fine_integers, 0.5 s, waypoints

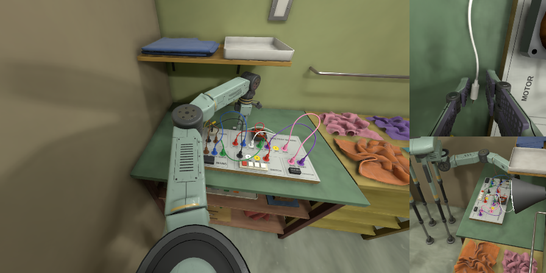R 793 -320 34, 0 -1 -100, -97 22 0, 26. Base. Camera 237 -15 514, 72 -13 -69, -18 -98 0
79274,-32011,3385,19516,-24535,25,2632,0,0,0

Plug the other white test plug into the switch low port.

79661,-31377,2964,18382,-25465,97,2033,-3,-21,-1
